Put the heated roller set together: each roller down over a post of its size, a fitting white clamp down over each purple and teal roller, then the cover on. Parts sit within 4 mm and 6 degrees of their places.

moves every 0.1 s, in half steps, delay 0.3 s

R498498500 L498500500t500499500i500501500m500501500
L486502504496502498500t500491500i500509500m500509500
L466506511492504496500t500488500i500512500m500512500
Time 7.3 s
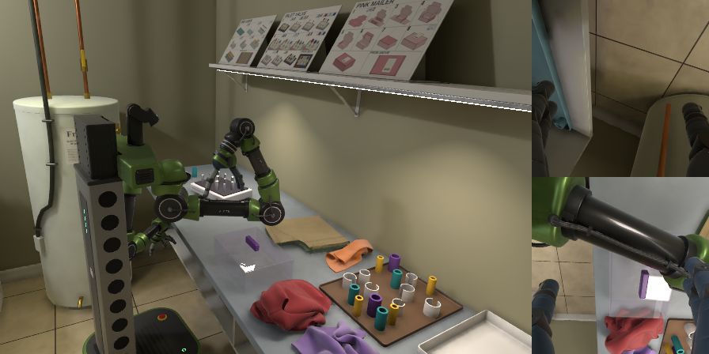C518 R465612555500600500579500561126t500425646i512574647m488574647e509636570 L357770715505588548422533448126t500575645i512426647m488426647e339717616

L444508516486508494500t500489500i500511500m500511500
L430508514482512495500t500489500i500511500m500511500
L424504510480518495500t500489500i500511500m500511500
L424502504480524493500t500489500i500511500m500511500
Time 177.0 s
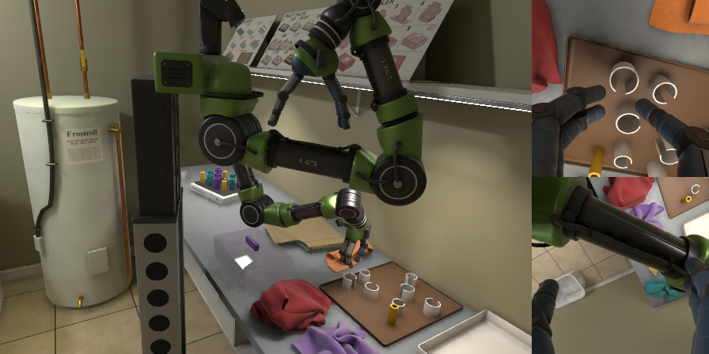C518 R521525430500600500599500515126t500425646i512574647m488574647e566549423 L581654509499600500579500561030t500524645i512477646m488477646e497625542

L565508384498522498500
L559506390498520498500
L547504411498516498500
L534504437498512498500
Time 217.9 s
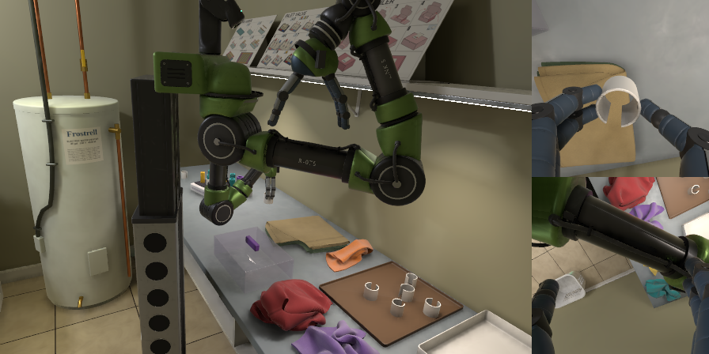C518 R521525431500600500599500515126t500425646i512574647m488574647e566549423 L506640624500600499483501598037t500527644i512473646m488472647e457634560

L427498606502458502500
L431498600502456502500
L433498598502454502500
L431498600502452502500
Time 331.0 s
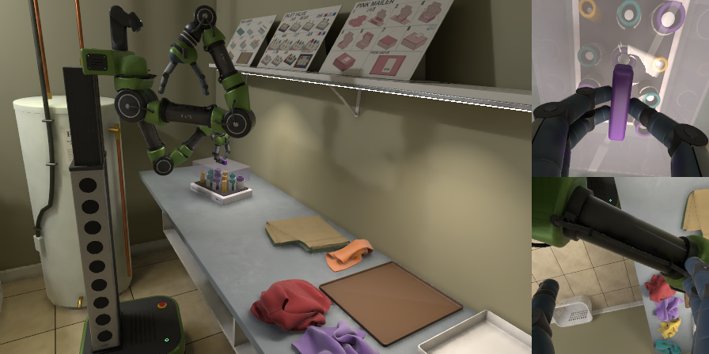C518 R430525556500600500594500535126t500425646i512574647m488574647e476549557 L442633723498600498568503573012t500514645i512485646m488485646e369631685

L498520500
L496512500
Lt500478490m500521490
hold
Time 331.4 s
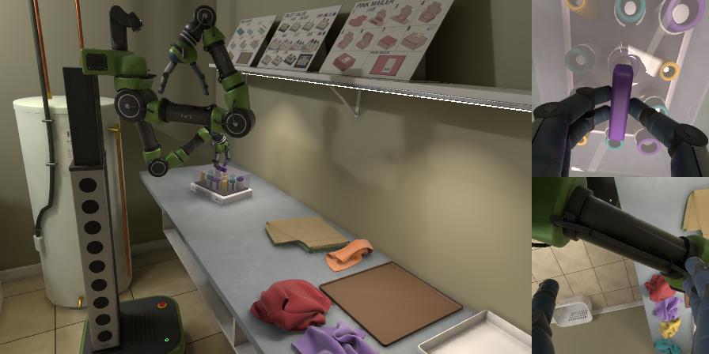C518 R430525556500600500594500535126t500425646i512574647m488574647e476549557 L442643723498600498568503573012t500514645i512485646m488485646e364632683

hold
L498502500t500489496i500511496m500511496
Lt500500499i500500501m500500501
Lt500501500i500499500m500499500
Lt500502500i500497500m500497500
Lt500503500i500496500m500496500
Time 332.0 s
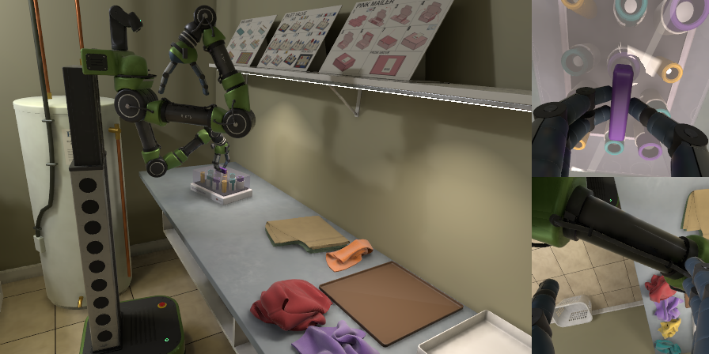C518 R430525556500600500594500535126t500425646i512574647m488574647e476549557 L442644723498600498568503573012t500514645i512485646m488485646e363633682

Lt500507500i500493500m500493500
Lt500507500
hold
hold
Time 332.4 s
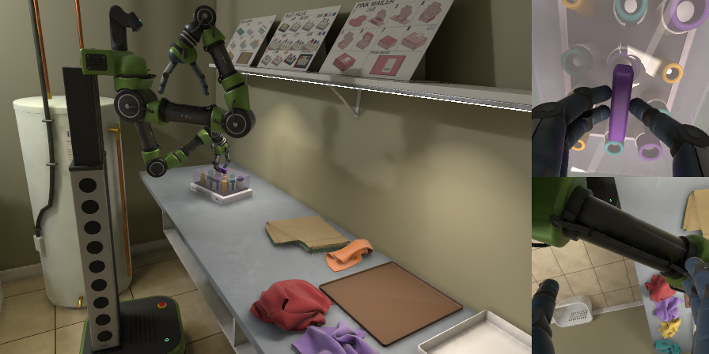C518 R430525556500600500594500535126t500425646i512574647m488574647e476549558 L442645723498600498568503573018t500518645i512482647m488482647e363633682

hold
L498492500
L498478500
L494456500
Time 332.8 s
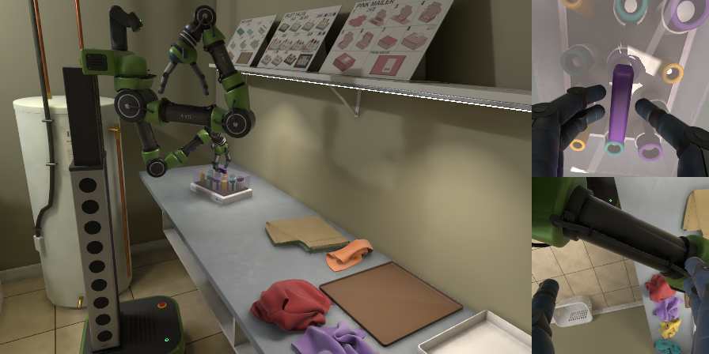C518 R430525556500600500594500535126t500425646i512574647m488574647e476549558 L442645723498600498568503573031t500524645i512477647m488477647e363633682

L490430498
L476414491
L453410479502500498500
L435416470
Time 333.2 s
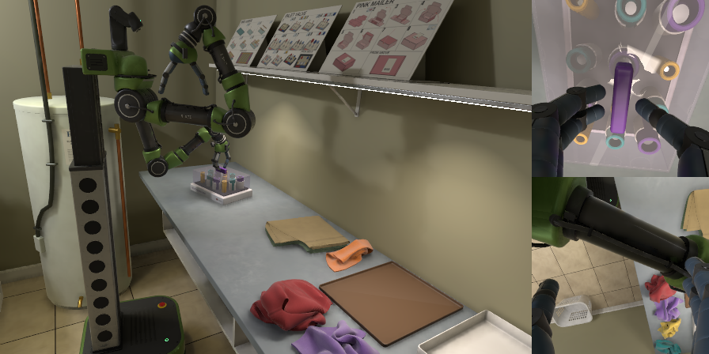C518 R430525556500600500594500535126t500425646i512574647m488574647e476549558 L442640722498600498568503573031t500524645i512476647m488476647e364632683

L427424466502500498500
L435436470
L449452477
L468470487500500500500
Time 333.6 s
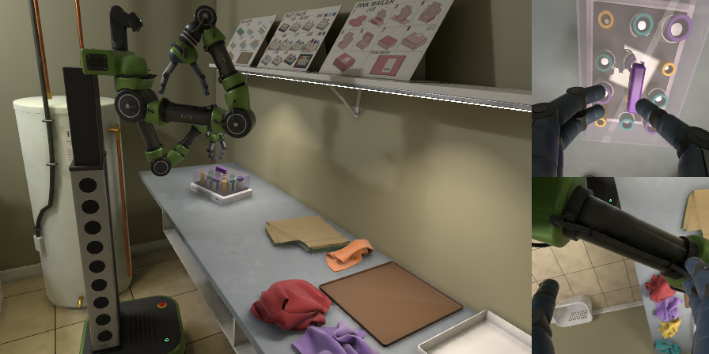C518 R430525556500600500594500535126t500425646i512574647m488574647e476549558 L434625719499600499568501573031t500525645i512476647m488476647e367632684

hold
L492494498
L496498500
hold
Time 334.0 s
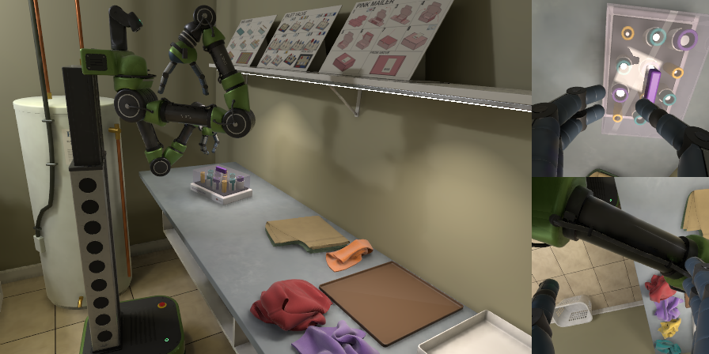C518 R430525556500600500594500535126t500425646i512574647m488574647e476549558 L427617715500600500568500573031t500525645i512476647m488476647e367632684

hold
hold
hold
hold
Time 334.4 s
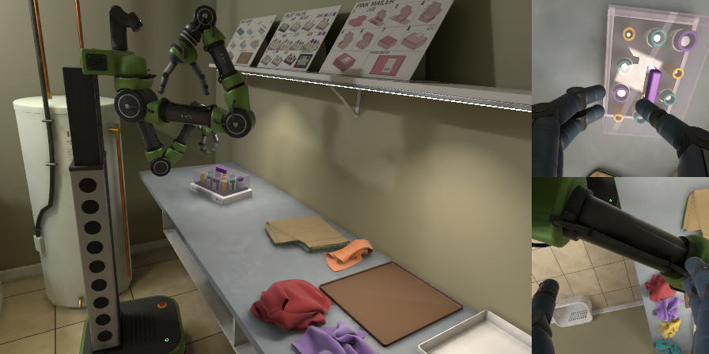C518 R430525556500600500594500535126t500425646i512574647m488574647e476549558 L426617715500600500568500573031t500525645i512476647m488476647e367631684

hold
hold
hold
hold
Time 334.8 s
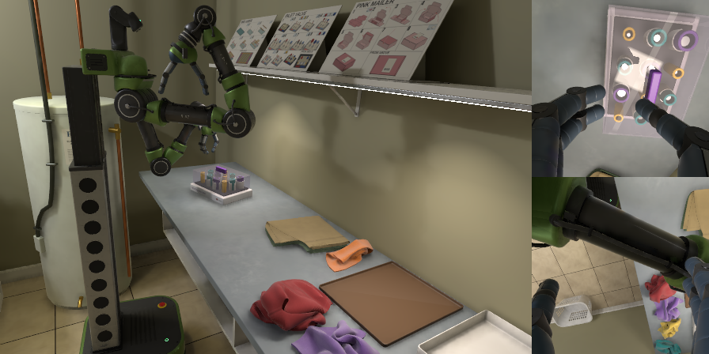C518 R430525556500600500594500535126t500425646i512574647m488574647e476549558 L426617715500600500568500573031t500525645i512476647m488476647e368631684

hold
hold
hold
hold
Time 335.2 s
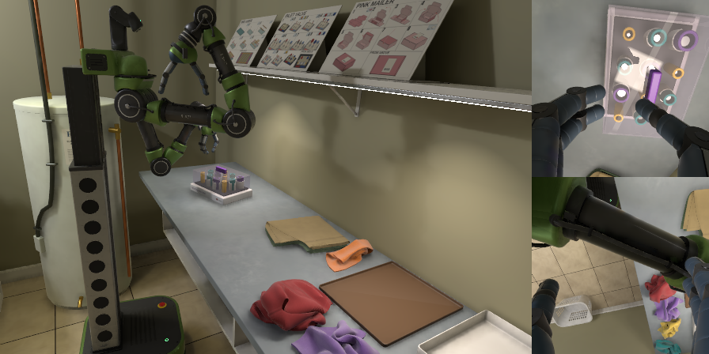C518 R430525556500600500594500535126t500425646i512574647m488574647e476549558 L426617715500600500568500573031t500525645i512476647m488476647e368631684

done
